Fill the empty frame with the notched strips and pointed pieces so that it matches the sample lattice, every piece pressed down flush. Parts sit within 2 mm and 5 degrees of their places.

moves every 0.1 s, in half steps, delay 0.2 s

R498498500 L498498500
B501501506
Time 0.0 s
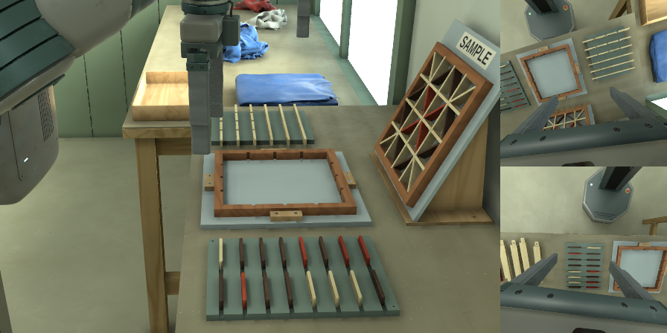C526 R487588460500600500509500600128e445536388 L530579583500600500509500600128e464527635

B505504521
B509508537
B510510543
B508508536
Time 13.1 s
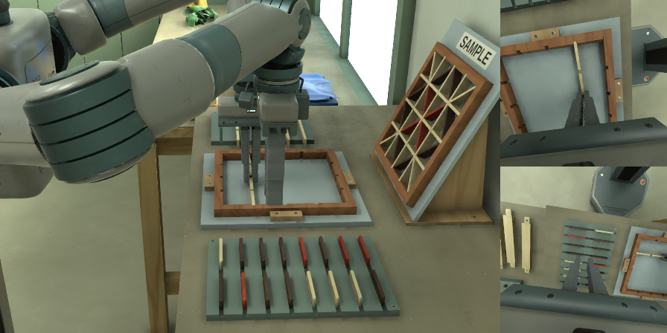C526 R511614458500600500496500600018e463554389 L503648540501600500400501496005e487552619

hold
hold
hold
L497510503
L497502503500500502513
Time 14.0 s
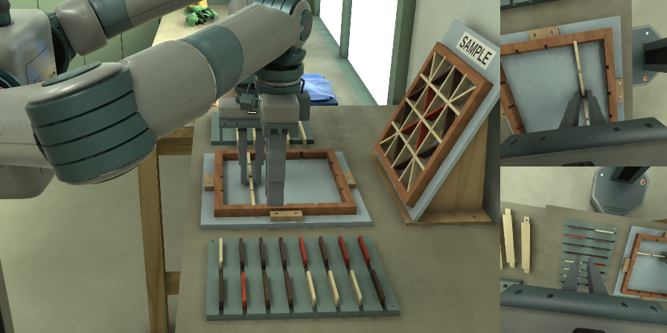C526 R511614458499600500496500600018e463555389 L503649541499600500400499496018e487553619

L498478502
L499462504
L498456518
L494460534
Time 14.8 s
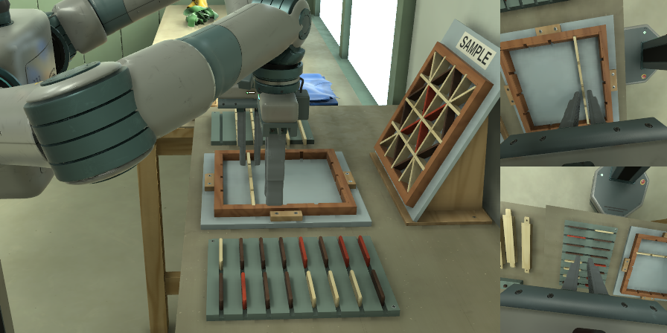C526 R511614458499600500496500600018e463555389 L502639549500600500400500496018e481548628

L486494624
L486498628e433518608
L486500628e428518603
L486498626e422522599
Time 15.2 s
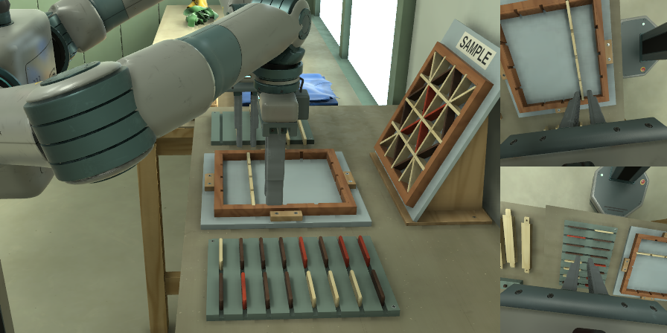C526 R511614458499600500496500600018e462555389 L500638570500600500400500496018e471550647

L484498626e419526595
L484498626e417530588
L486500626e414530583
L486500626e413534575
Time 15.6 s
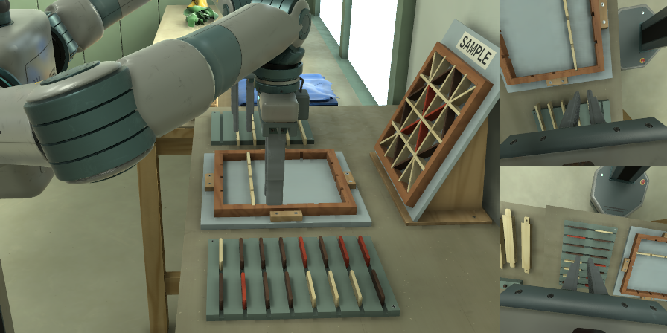C526 R511614458499600500496500600018e462555389 L498638589500600500400500496018e460553660

L488504618e420538566
L486510608e426538557
L488518588e441532542
L490522570
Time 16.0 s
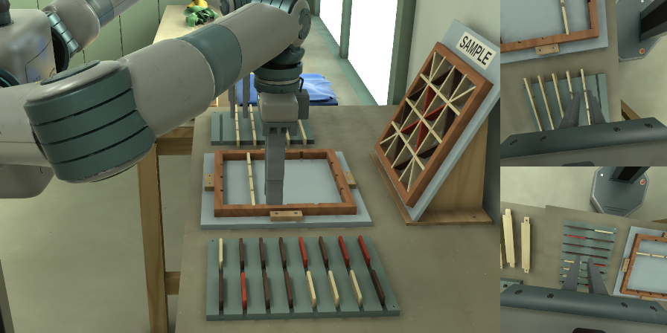C526 R511614458500600500496500600018e463555389 L496639610500600499400500496018e444558674

L496522546
L496520528
L497514514
L499508506
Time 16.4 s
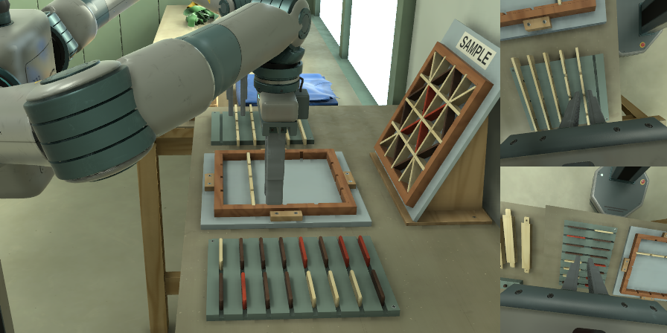C526 R511614458500600500496500600018e463555389 L495643622500600500400500496018e435564681

hold
hold
hold
hold
hold
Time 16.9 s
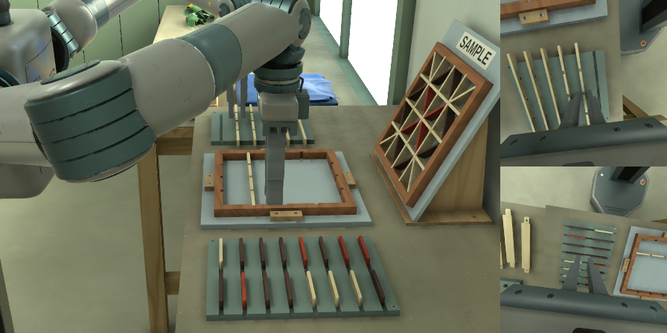C526 R511614458500600500496500600018e463555389 L495644623500600500400500496018e434565682

L497498497
L497498495
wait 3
L498510500
L498520500
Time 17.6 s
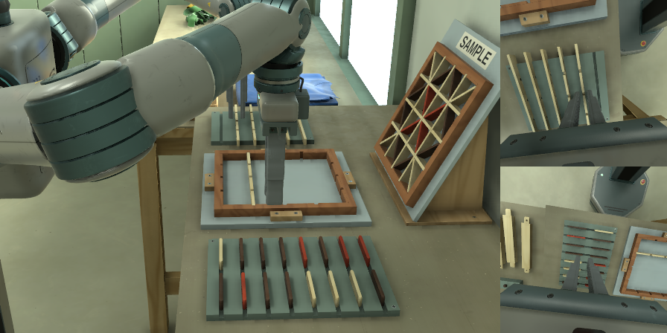C526 R511614458500600500496500600018e463555389 L494644623500600500400500496018e434565681

L498528500
L498524500
L498514500
L498506500
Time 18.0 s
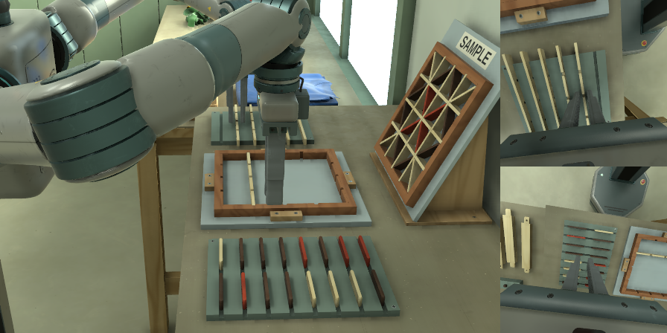C526 R511614458500600500496500600018e463555389 L494648623500600500400500496018e435566682

hold
L498498500500500498482
L498498500
hold
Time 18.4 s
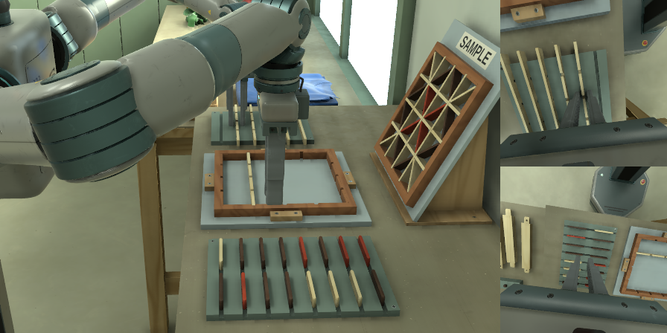C526 R511614458500600500496500600018e463555389 L494649623500600500400500496018e435567682

hold
L498494500
L498478500
L500460498
L504450484
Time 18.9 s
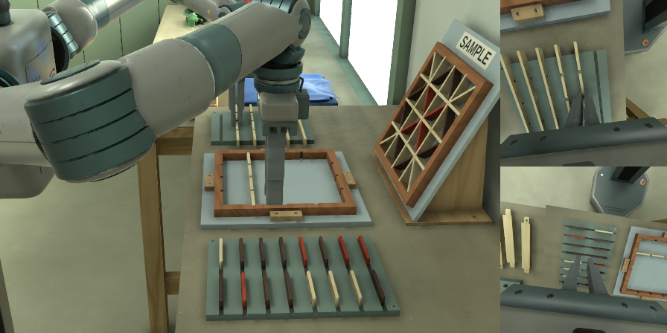C526 R511614458499600500496500600018e463555389 L494649623500600500400500496005e434567682

L507452467e525466481
L513462441e549460466
L520472418e565458455
L527480397e585462439
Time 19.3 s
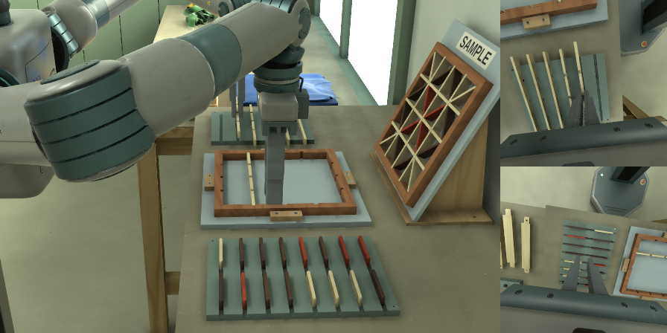C526 R511614458500600500496500600018e463555389 L495642621501600500400501496005e436564681

L530488384e594464427
L532494376498500500500e598468418
L532498374e596472411
L532498374e593476406
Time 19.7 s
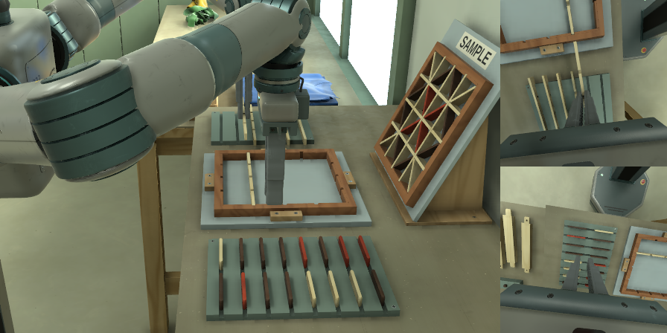C526 R511614458499600500496500600018e463555389 L501639602500600501400500496005e453555667

L532498374e588480401
L532498374
L532498374
L532496376
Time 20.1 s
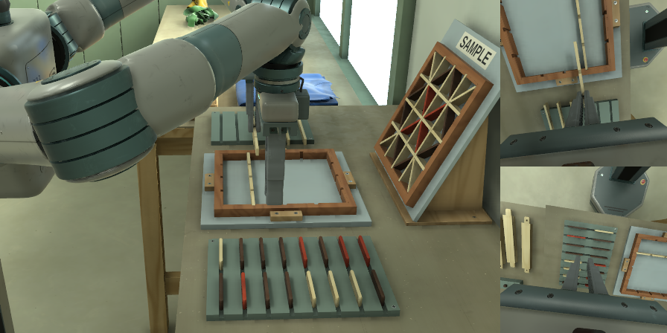C526 R511614458500600500496500600018e463554389 L506638583500600501400500496005e465552655

L532498378e566494390
L530502384e559500392
L528506394e550502398
L524510413
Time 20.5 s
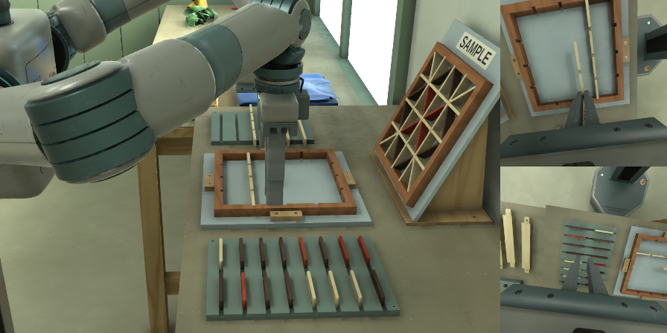C526 R511614458500600500496500600018e463555389 L512638561500600500400500496005e478550636

L517512432
L510512455
L506512473
L503508488
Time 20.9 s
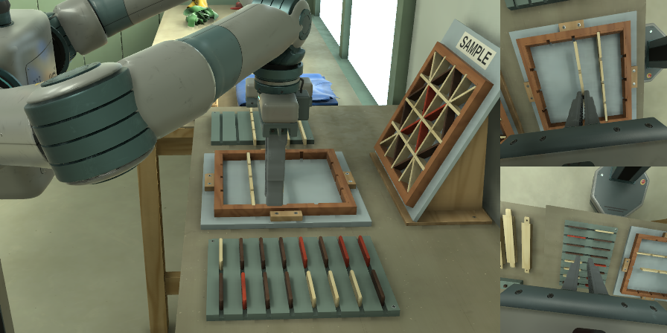C526 R511614458499600500496500600018e462555389 L517640545500600500400500496005e485550621

L501504496
hold
L498500502
hold
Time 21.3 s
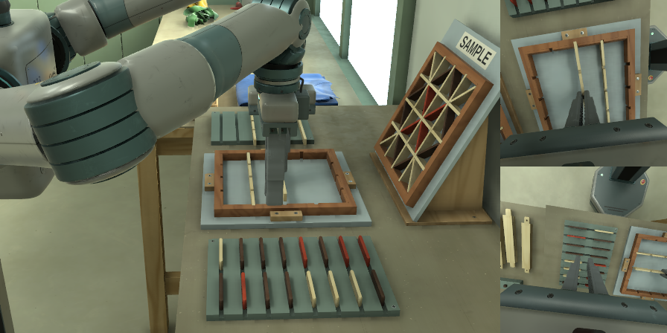C526 R511614458500600500496500600018e462555389 L518642541500600500400500496005e487552617

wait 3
L499498504
hold
hold
L497498503
hold
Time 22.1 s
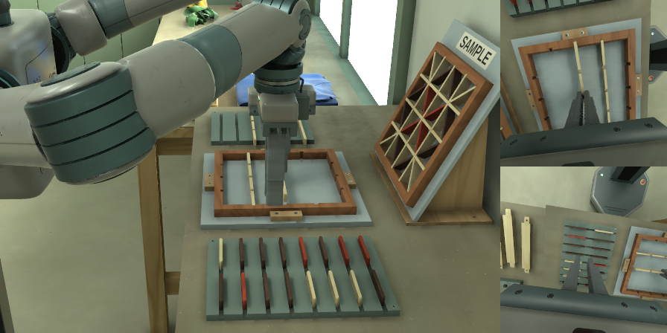C526 R511614458499600500496500600018e462555389 L518642541500600500400500496005e487552618

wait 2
L498500502502500500500
L498502502
L498508502
L499512504
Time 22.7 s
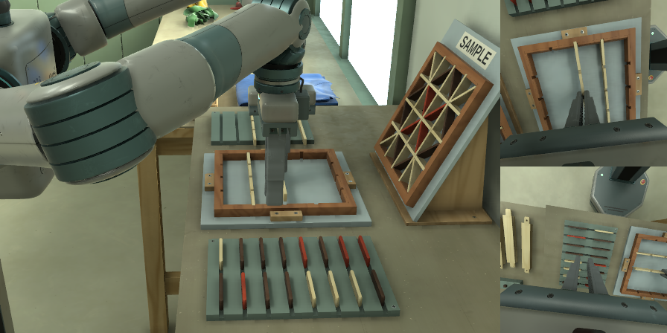C526 R511614458499600500496500600018e462555389 L518642541500600500400500496005e487552618

hold
hold
hold
L497502493
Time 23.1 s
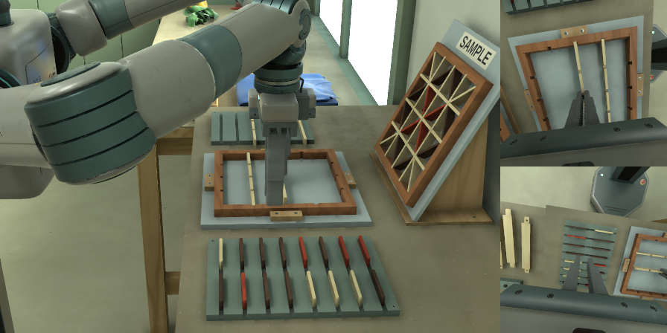C526 R511614458500600500496500600018e462555389 L518644541500600501400500496005e488553617

L499504485
L499504485
L498504489498500500500
L499504496496500499500
L498508502
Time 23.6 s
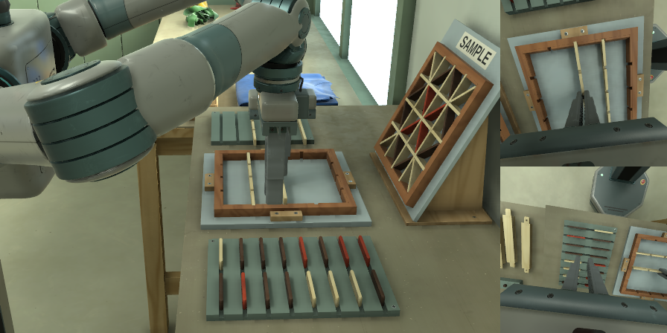C526 R511614458500600500496500600018e463555389 L518644541500600502400500496005e488553616

L497514503
L497520503
L498526502
L498530502
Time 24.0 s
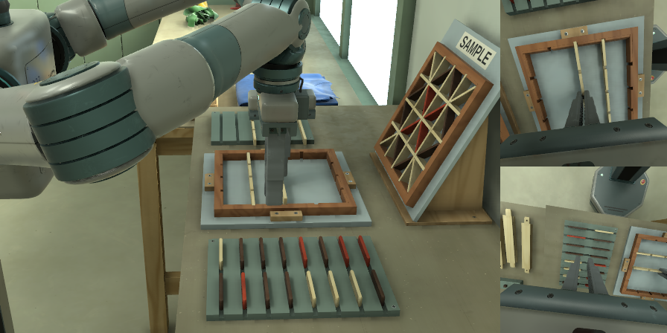C526 R511614458500600500496500600018e462555389 L518645541500600500400500496005e488553617

L500532502
L498528502
L498524502
L500524502
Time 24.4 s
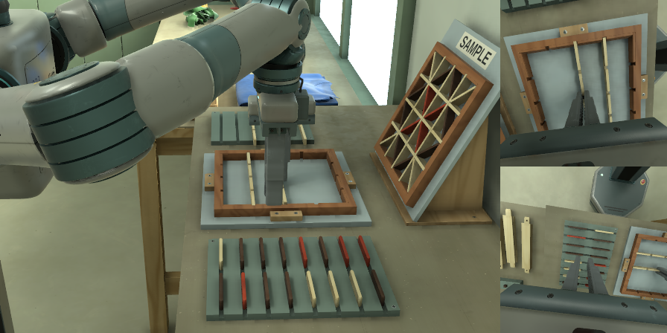C526 R511614458500600500496500600018e463555389 L518648541500600500400500496005e489556617

hold
hold
hold
L499510504
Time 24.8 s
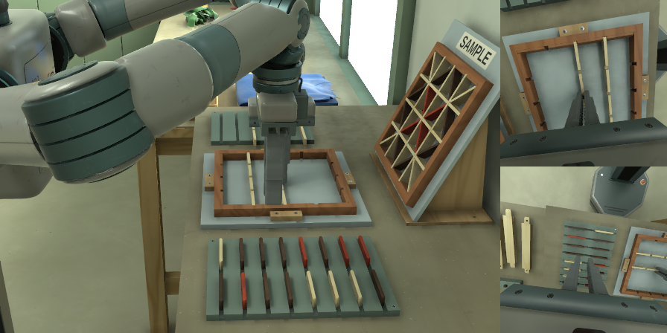C526 R510614458500600500496500600018e463555389 L518648541500600500400500496005e489556617

L497502503500500500513
L497500503
hold
hold
L496492501
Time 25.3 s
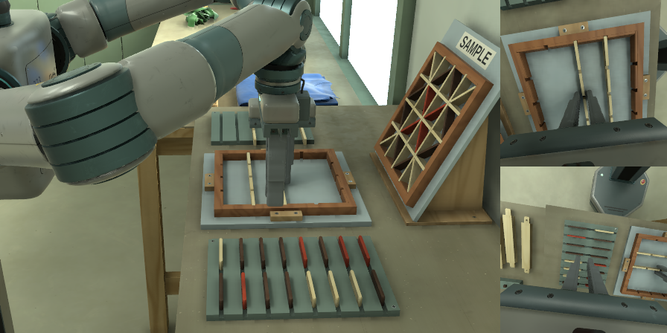C526 R511614458499600500496500600018e463555389 L518649541500600500400500496018e489556617

L498478502
L499462504e494478501
L496454518
L493458533
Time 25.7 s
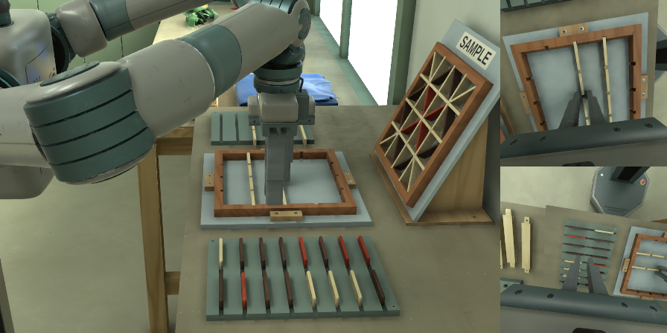C526 R511614458500600500496500600018e462555389 L518646541500600500400500496018e488554618

L489468559
L486476581
L483484603
L480490618e451504598
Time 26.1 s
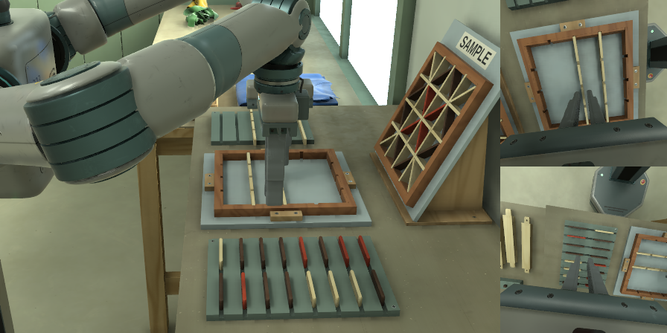C526 R511614458500600500496500600018e463554389 L517640550501600500400501496018e484551626

L478494624e442502602
L478498626
L476500626
L478500626
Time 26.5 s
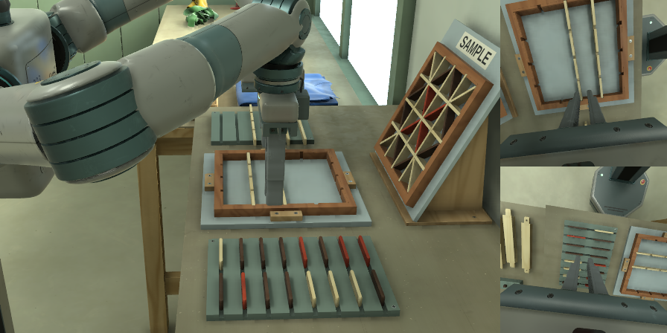C526 R511614458499600500496500600018e462555388 L513638570501600500400501496018e474551644

L477500628
L478498626e426520584
L478498626e423520579
L478498624e422522573
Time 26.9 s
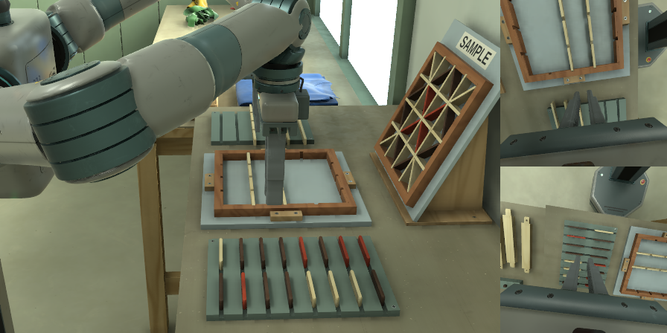C526 R511614458500600500496500600018e462555388 L510639589501600500400501496018e464554657

L480504618e426528565
L480510606e434530555
L484518589e448528542
L487520569
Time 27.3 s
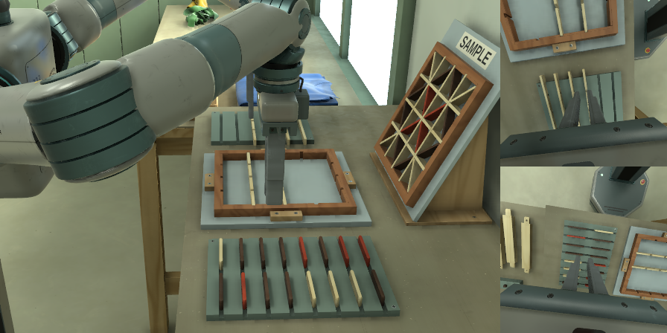C526 R511614458499600500496500600018e463555389 L506639613500600499400500496018e447559673

L491520547
L493518529
L495514515
L497510505
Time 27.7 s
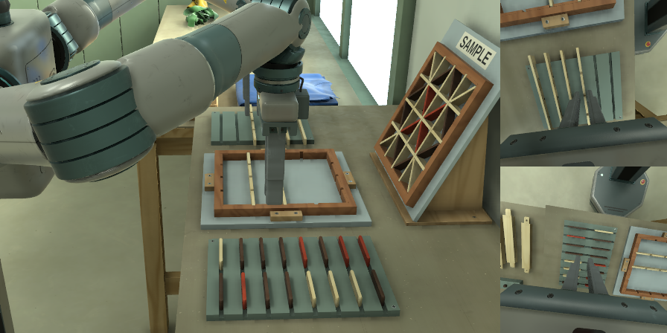C526 R511614458500600500496500600018e463555389 L505643623500600500400500496018e440563678

hold
hold
hold
hold
